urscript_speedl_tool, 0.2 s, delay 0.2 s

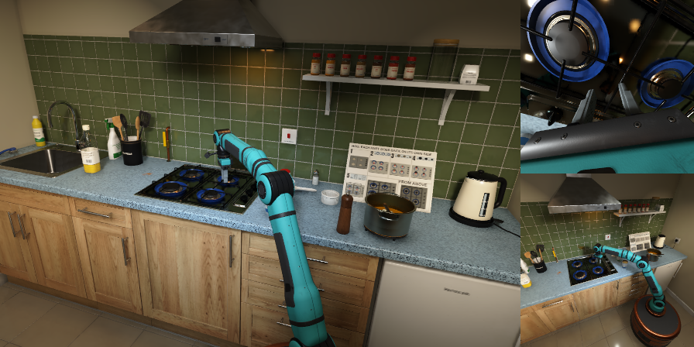R -167 655 1626, 3 100 0, -31 1 95, 41. Base. Camera 720, 1 36 93, 100 -3 0

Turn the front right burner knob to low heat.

speedl(in_tool([-0.154, -0.195, -0.017, 0.08, -0.18, 0.88]), a=5)
rq_move(184)
set_base([0.000, 0.000, 0.00])
